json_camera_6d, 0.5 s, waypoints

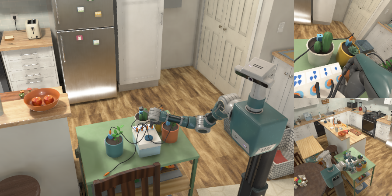R 37 195 1980, -23 76 61, 46 -47 75, 0, tips 18 35 105, 19 54 107, 7 45 63, -10 42 56, -22 42 50. Base. Camera 1374, 2 -84 -54
{"arm": {"position": [0.037, 0.195, 1.980], "rotation": [-0.859, -0.452, 0.240, 0.458, -0.471, 0.754], "gripper": 0.000, "thumb": [0.018, 0.035, 0.105], "index": [0.019, 0.054, 0.107], "middle": [0.007, 0.045, 0.063], "ring": [-0.010, 0.042, 0.056], "little": [-0.022, 0.042, 0.050]}, "base": [0.000, 0.000, 0.000]}

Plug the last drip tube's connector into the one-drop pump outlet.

{"arm": {"position": [0.038, 0.215, 1.990], "rotation": [-0.862, -0.442, 0.249, 0.458, -0.469, 0.755], "gripper": 0.000, "thumb": [0.020, 0.054, 0.095], "index": [0.023, 0.035, 0.096], "middle": [0.007, 0.045, 0.063], "ring": [-0.010, 0.042, 0.057], "little": [-0.021, 0.041, 0.051]}, "base": [0.000, 0.000, 0.000]}
